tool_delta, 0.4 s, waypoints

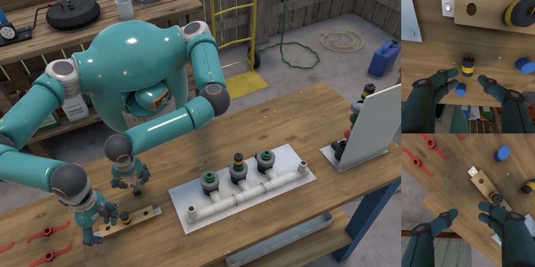R -323 756 368, 0 100 0, 29 0 96, 36, tips 0 -27 145, 12 26 146, -12 26 146. L -290 816 557, -12 97 21, -90 -1 -44, 35, tips 0 26 146, 12 -26 147, -12 -25 147. Base. Camera 1725, -6 73 68, 100 9 0

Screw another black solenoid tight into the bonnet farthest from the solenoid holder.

R500500500500500500499t500500500i500500500m500500500 L506499502500500500501t500499500i500500500m500501500 B500500500
